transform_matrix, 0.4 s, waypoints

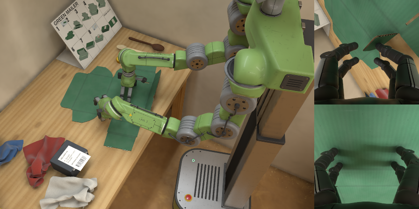R 544 -126 836, 4 0 -100, 0 100 0, 117, tips 19 -65 146, 18 67 145, -18 64 147, -18 -64 147. L 636 35 891, 49 -47 -73, -40 63 -67, 34, tips 19 25 147, 18 -25 147, -18 -25 147, -18 25 147. Base. Camera 232 900 2113, 10 -61 -79, -98 -19 2
right matrix: -0.999 0.004 0.041 0.544 0.004 1.000 -0.001 -0.126 -0.041 -0.001 -0.999 0.836; gripper: 0.117; thumb: 0.019 -0.065 0.146; index: 0.018 0.067 0.145; middle: -0.018 0.064 0.147; ring: -0.018 -0.064 0.147
left matrix: -0.773 -0.400 0.492 0.636 -0.622 0.628 -0.467 0.035 -0.122 -0.667 -0.735 0.891; gripper: 0.034; thumb: 0.019 0.025 0.147; index: 0.018 -0.025 0.147; middle: -0.018 -0.025 0.147; ring: -0.018 0.025 0.147
base: 0.000 0.000 0.000

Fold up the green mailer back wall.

right matrix: -0.995 0.013 0.101 0.542 0.013 1.000 0.000 -0.127 -0.101 0.002 -0.995 0.822; gripper: 0.101; thumb: 0.019 -0.062 0.147; index: 0.018 0.064 0.147; ring: -0.018 -0.063 0.147
left matrix: -0.836 -0.228 0.498 0.644 -0.408 0.866 -0.288 0.051 -0.366 -0.445 -0.818 0.886; gripper: 0.003; thumb: 0.019 0.015 0.144; index: 0.018 -0.011 0.142; middle: -0.018 -0.011 0.142; ring: -0.018 0.011 0.142
base: 0.000 0.000 -0.001
